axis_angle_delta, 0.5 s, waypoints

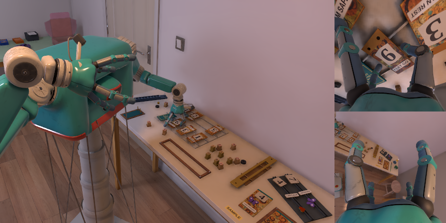R 377 -285 620, 54 77 -34, 77 -61 -15, 126, tips 0 -73 123, 72 0 123, 0 72 123, -72 0 123. L 222 512 23, 0 0 -100, 92 -40 0, 62, tips 0 38 123, 94 0 110, 0 -38 123, -94 0 111. Base. Camera 728 -792 898, -35 79 -50, 90 43 5

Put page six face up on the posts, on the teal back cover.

right position: 0.0 0.0 0.0
left position: 0.0 0.0 -0.1; rotation: 0.34 -0.93 0.16 0.1; gripper: 5.2; thumb: 0.0 -0.5 0.0; index: 0.2 0.0 -0.2; middle: 0.0 0.5 0.0; ring: -0.3 0.0 -0.2
base: 0.0 0.0 0.0
